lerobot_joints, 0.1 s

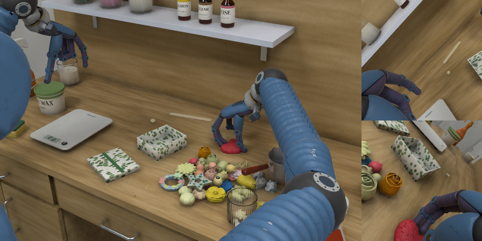R joints 87 8 -71 48 101 -73 -59, 945 80 16, 0 0 -100, -4 100 0, 54, tips 15 7 144, 24 77 142, 6 76 142, -9 31 71. L joints 65 61 -23 114 64 -99 32, 687 458 265, 0 0 -100, -100 0 0, 84, tips 15 27 139, 15 -111 142, 6 -34 81, -8 -31 71. Torso joints 224. Camera -115 -473 743, 72 50 -47, 56 -83 -3
{"right_j1.pos": 87.5, "right_j2.pos": 7.9, "right_j3.pos": -71.5, "right_j4.pos": 47.8, "right_j5.pos": 101.1, "right_j6.pos": -72.8, "right_j7.pos": -58.6, "right_grip.pos": 47, "right_thumb_x.pos": 15.1, "right_thumb_y.pos": 6.9, "right_thumb_z.pos": 143.7, "right_index_x.pos": 24.1, "right_index_y.pos": 76.9, "right_index_z.pos": 142.2, "right_middle_x.pos": 6.4, "right_middle_y.pos": 75.5, "right_middle_z.pos": 142.1, "right_ring_x.pos": -8.9, "right_ring_y.pos": 31.4, "right_ring_z.pos": 70.6, "left_j1.pos": 64.7, "left_j2.pos": 61.0, "left_j3.pos": -23.0, "left_j4.pos": 113.9, "left_j5.pos": 63.8, "left_j6.pos": -98.9, "left_j7.pos": 32.2, "left_grip.pos": 73, "left_thumb_x.pos": 15.2, "left_thumb_y.pos": 27.0, "left_thumb_z.pos": 138.7, "left_index_x.pos": 15.3, "left_index_y.pos": -111.0, "left_index_z.pos": 142.1, "left_middle_x.pos": 6.1, "left_middle_y.pos": -33.8, "left_middle_z.pos": 81.1, "left_ring_x.pos": -8.5, "left_ring_y.pos": -31.2, "left_ring_z.pos": 70.7, "t1.pos": 224.2}

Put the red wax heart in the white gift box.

{"right_j1.pos": 87.5, "right_j2.pos": 7.9, "right_j3.pos": -71.5, "right_j4.pos": 47.7, "right_j5.pos": 101.1, "right_j6.pos": -72.8, "right_j7.pos": -58.7, "right_grip.pos": 34, "right_thumb_x.pos": 15.2, "right_thumb_y.pos": 13.8, "right_thumb_z.pos": 144.7, "right_index_x.pos": 23.1, "right_index_y.pos": 73.0, "right_index_z.pos": 141.3, "right_middle_x.pos": 6.5, "right_middle_y.pos": 73.0, "right_middle_z.pos": 141.3, "right_ring_x.pos": -8.9, "right_ring_y.pos": 31.4, "right_ring_z.pos": 67.6, "left_j1.pos": 64.7, "left_j2.pos": 61.0, "left_j3.pos": -23.0, "left_j4.pos": 113.8, "left_j5.pos": 63.8, "left_j6.pos": -98.9, "left_j7.pos": 32.2, "left_grip.pos": 73, "left_thumb_x.pos": 15.2, "left_thumb_y.pos": 26.9, "left_thumb_z.pos": 138.8, "left_index_x.pos": 15.3, "left_index_y.pos": -111.0, "left_index_z.pos": 142.2, "left_middle_x.pos": 6.0, "left_middle_y.pos": -33.8, "left_middle_z.pos": 80.9, "left_ring_x.pos": -8.9, "left_ring_y.pos": -31.0, "left_ring_z.pos": 71.3, "t1.pos": 224.2}
